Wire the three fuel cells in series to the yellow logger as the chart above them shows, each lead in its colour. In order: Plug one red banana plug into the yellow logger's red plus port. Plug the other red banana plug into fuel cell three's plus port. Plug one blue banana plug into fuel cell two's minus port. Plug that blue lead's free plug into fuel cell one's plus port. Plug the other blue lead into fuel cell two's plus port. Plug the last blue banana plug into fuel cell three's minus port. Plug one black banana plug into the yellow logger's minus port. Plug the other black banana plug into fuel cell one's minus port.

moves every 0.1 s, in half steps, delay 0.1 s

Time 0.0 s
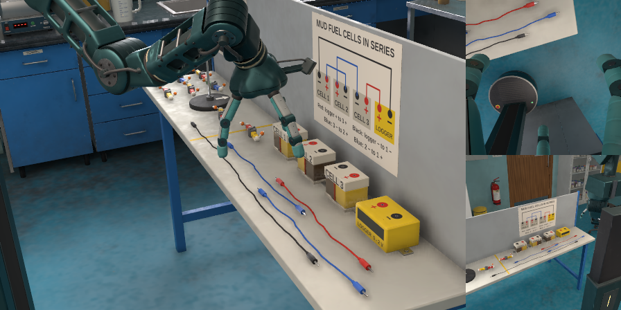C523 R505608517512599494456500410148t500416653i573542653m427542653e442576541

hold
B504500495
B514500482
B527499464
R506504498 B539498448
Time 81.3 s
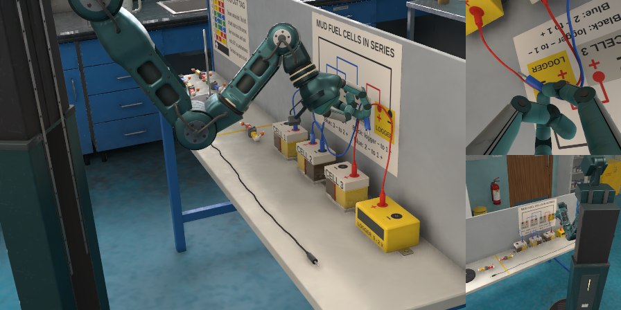C523 R557622585581555520527434571012t500528604i506504649m493504649e466622578

R453554575560514490500
R479584559560514497500
R498596537550512501500
R507590519540512503500
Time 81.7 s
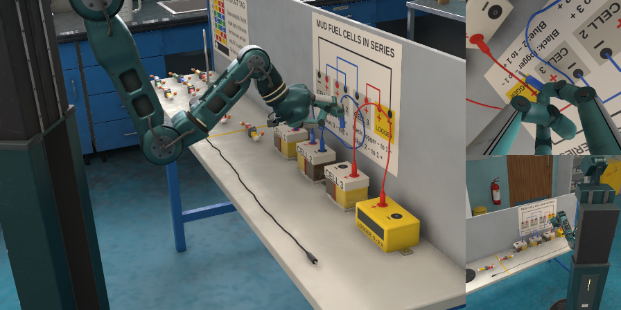C523 R548631601588536530525409534013t500528604i506504649m493504649e447629577

R509574506527508504500
R506556501516504502500
R502534499507502500500
hold
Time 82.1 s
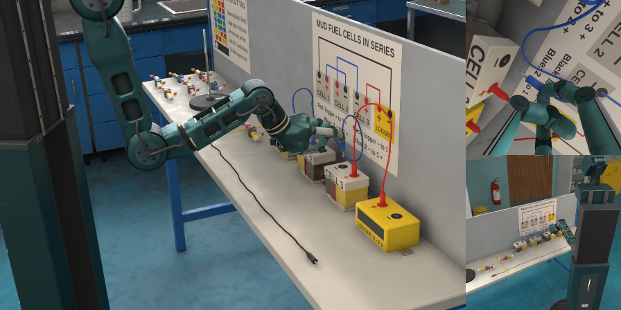C523 R549646604590531531528405512013t500528604i507504649m493504649e440630575

hold
hold
R500506500500500504500
R501510502503502508500
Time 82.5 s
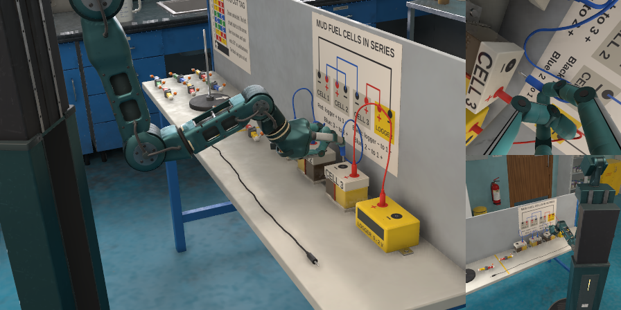C523 R549648604590531531529405511013t500528604i507504649m493504649e440630575

R501512502502502506500
R500512500
R499512498
R499512498
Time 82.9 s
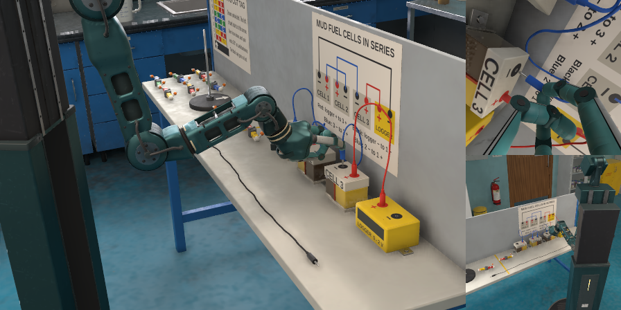C523 R549651604589533531532406510013t500528604i507504649m493504649e441630575

R500512500
R500510500
R500506500
hold
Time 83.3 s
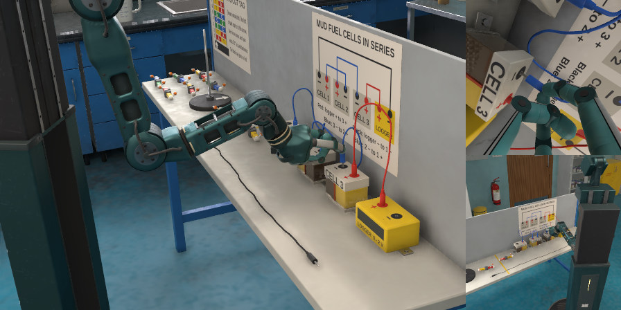C523 R549653604589533531532406509013t500528604i507504649m493504649e440630575

R500504500
hold
R500506500
R500512500
R500518500
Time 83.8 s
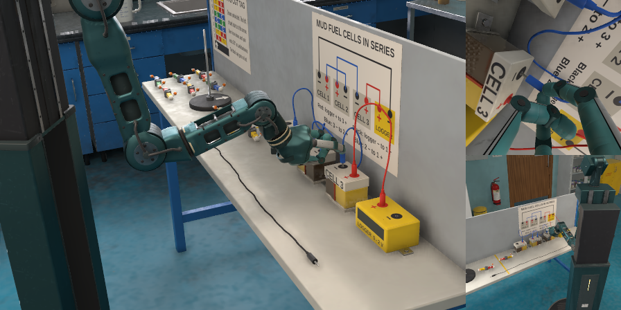C523 R549653604589533531532406509013t500528604i507504649m493504649e440630575

R497524499
R500522500
R497524499
R497526499
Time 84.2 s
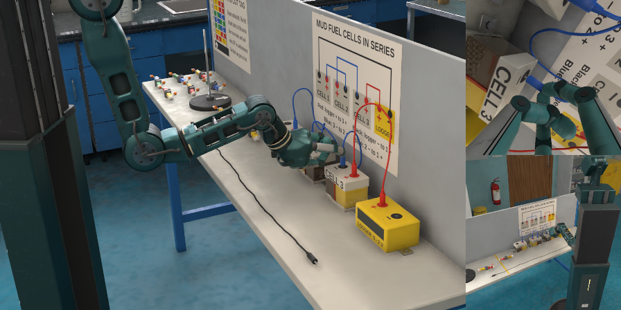C523 R549655604590532531531405509013t500528604i507504649m493504649e439630575

R498528501
R500528500
hold
hold
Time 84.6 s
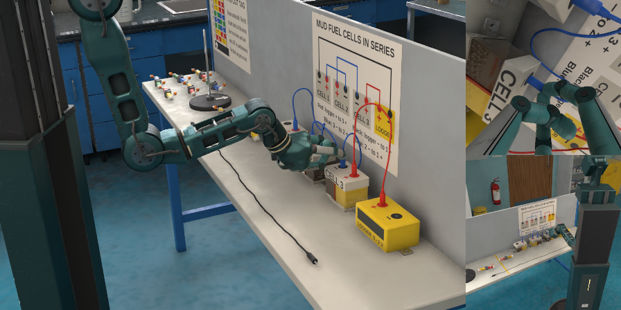C523 R549656604590531531530405509013t500528604i507504650m493504649e439630575

R500512500
R498504501
R500502500
hold
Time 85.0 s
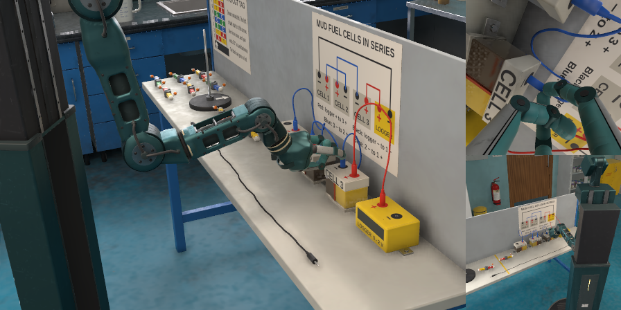C523 R549656604590532531531405509013t500528604i507504650m493504649e439630575

hold
hold
Rt500500499i504502499m495503499
Ri506504500m494504500
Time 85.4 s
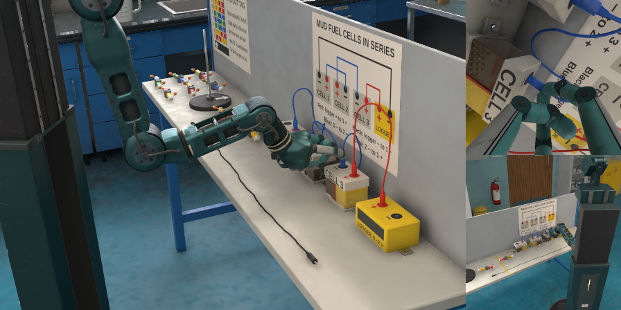C523 R549656604589533531532406509013t500528604i507504650m493504649e440630575

Ri506504499m494504499
R500500500i507504499m493504500
Rt500501501i505503502m496503502
Ri503502503m498501503
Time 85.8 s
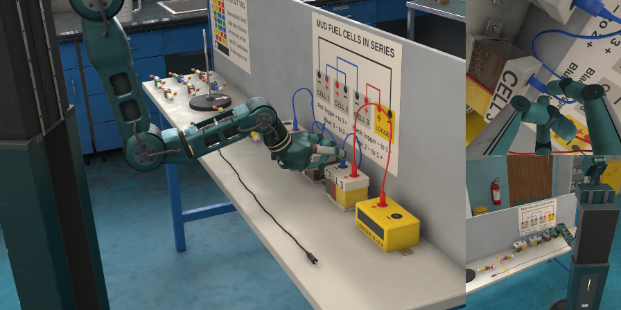C523 R549657604589534531532406510023t500528603i513508648m487508648e439630575

Rt500501502i500500502
Rt500500503i499499502m501500502
hold
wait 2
R484494494
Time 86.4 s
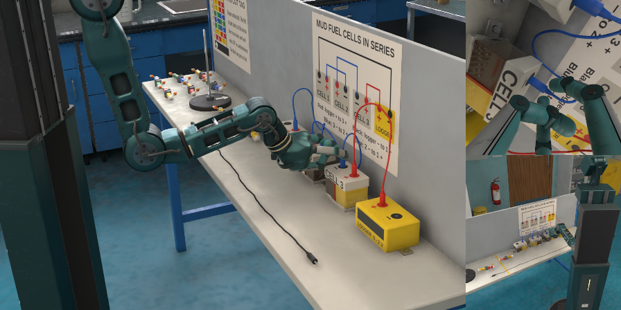C523 R549657604589534531532406510027t500529606i516509652m484509652e439630575

R468488487498498501500
R455490474487492506500
R451494460475484509500
R461504451462478515500
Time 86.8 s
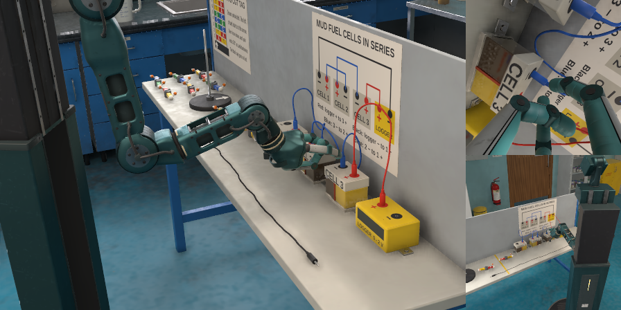C523 R543655601588536532533407514026t500529607i515509652m484509652e435631574

R478512447453472519500
R487516447449470521500
R488518444447468522500
R487516442447468522500
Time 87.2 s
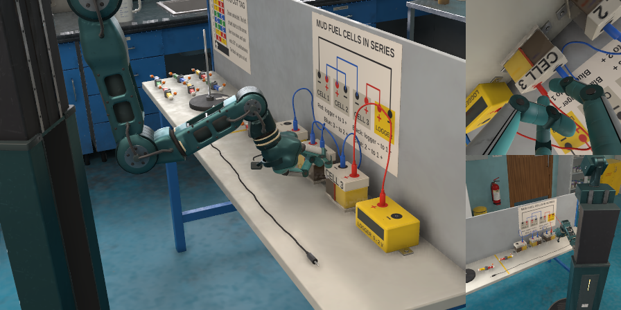C523 R537657590576556533538421548026t500529606i515509652m484509652e437630573

R485514443449468521500
R483512444449468521500
R483512444449470524500
R487508447449470524500
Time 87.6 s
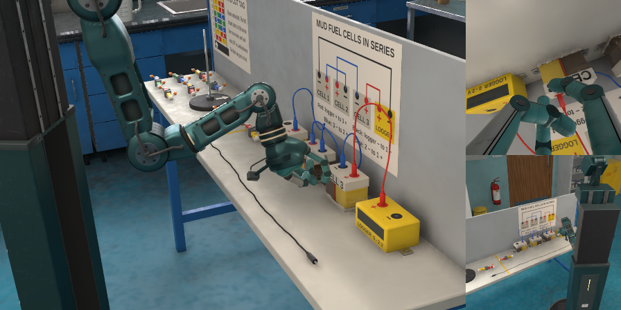C523 R533661578558578524532451581026t500529607i515509652m484509652e443630574

R485506448449468524500
R485504448450470525500
R484504449450470525500
R482502450451470524500
